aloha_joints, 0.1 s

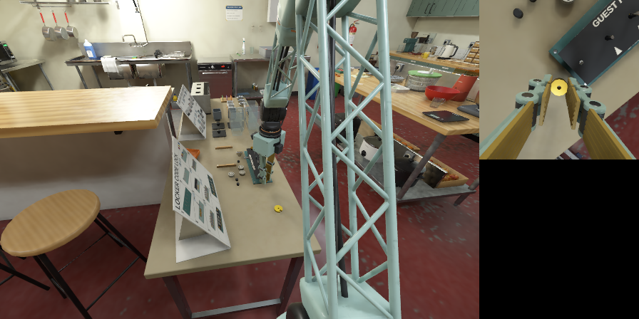R joints 28 31 120 0 28 -43, 597 -301 62, 1 0 -100, 26 -96 0, 24. Torso joints 34. Base. Head -31 36. Camera 55 165 680, 69 -41 -59, -51 -86 0
[0.488, 0.549, 2.099, -0.001, 0.488, -0.753, 0.14, 0.034, 0.000, 0.000, 0.000, -0.538, 0.628]

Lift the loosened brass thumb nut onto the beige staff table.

[0.489, 0.567, 2.113, -0.005, 0.456, -0.418, 0.00, 0.034, 0.000, 0.000, 0.000, -0.538, 0.629]
